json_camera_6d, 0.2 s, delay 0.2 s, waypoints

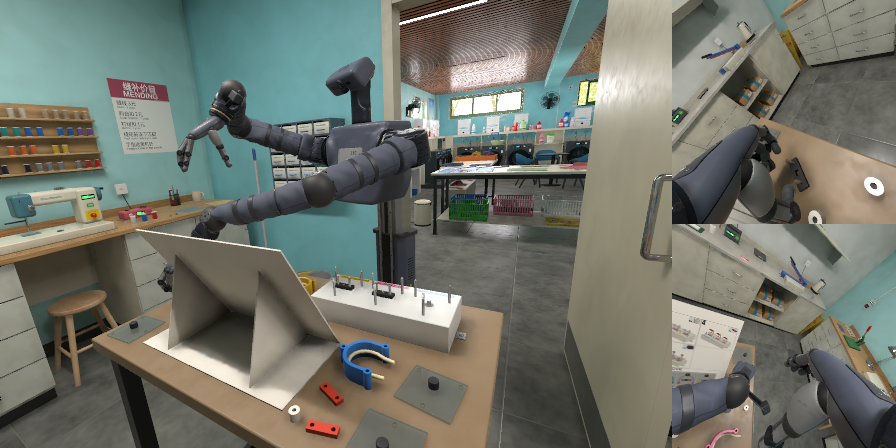R -365 -166 874, 7 97 25, -86 18 -47, 96, tips 15 -12 123, 21 106 124, 4 106 125, -13 107 122, -28 104 102. L -428 190 878, 7 97 24, 89 -17 41, 30, tips 16 -16 107, 16 -78 108, 6 -44 74, -10 -40 66, -21 -39 60. Base. Camera 415, -7 -97 -25
{"right": {"position": [-0.365, -0.166, 0.874], "rotation": [0.497, 0.183, -0.848, -0.865, 0.181, -0.468], "gripper": 0.096, "thumb": [0.015, -0.012, 0.123], "index": [0.021, 0.106, 0.124], "middle": [0.004, 0.106, 0.125], "ring": [-0.013, 0.107, 0.122], "little": [-0.028, 0.104, 0.102]}, "left": {"position": [-0.428, 0.190, 0.878], "rotation": [-0.442, -0.188, 0.877, 0.894, -0.170, 0.414], "gripper": 0.030, "thumb": [0.016, -0.016, 0.107], "index": [0.016, -0.078, 0.108], "middle": [0.006, -0.044, 0.074], "ring": [-0.010, -0.040, 0.066], "little": [-0.021, -0.039, 0.060]}, "base": [0.000, 0.000, 0.000]}

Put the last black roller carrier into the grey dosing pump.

{"right": {"position": [-0.365, -0.166, 0.874], "rotation": [0.497, 0.183, -0.848, -0.865, 0.181, -0.468], "gripper": 0.096, "thumb": [0.015, -0.012, 0.123], "index": [0.021, 0.106, 0.124], "middle": [0.004, 0.106, 0.125], "ring": [-0.013, 0.107, 0.122], "little": [-0.028, 0.104, 0.102]}, "left": {"position": [-0.427, 0.221, 0.886], "rotation": [-0.443, -0.187, 0.877, 0.894, -0.169, 0.415], "gripper": 0.029, "thumb": [0.016, -0.016, 0.108], "index": [0.016, -0.078, 0.108], "middle": [0.006, -0.044, 0.074], "ring": [-0.010, -0.040, 0.065], "little": [-0.021, -0.039, 0.059]}, "base": [0.000, 0.000, 0.000]}
